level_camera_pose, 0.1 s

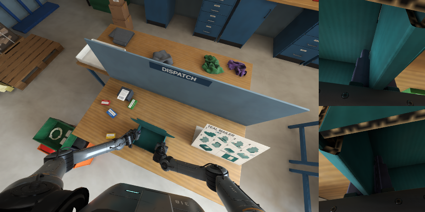R 34 986 33, 18 89 42, -92 0 40, 14. L -193 990 136, 17 90 40, -92 0 39, 14. Base. Head 10 69. Camera 1814, 0 93 36, 100 0 0
R508746258518589542408500540014 L452747284517590540408500539014 B500500500 E500500

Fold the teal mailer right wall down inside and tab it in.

R509750258519588543408500540012 L452749283518589542408500539011
